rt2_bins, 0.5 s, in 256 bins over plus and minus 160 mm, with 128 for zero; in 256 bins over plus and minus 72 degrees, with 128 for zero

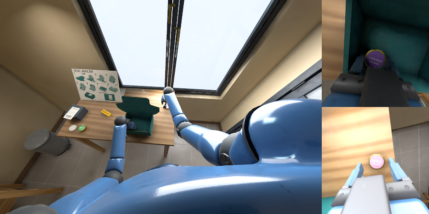R 649 -260 67, 24 -10 -97, -40 -92 0, 76. L 529 102 30, 24 -10 -97, -41 -91 0, 57. Base. Camera 99 -22 862, 54 -17 -82, -30 -95 0

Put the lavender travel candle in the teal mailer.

0 128 128 128 128 128 128 48 128 128 123 128 128 128 59 128 128 128
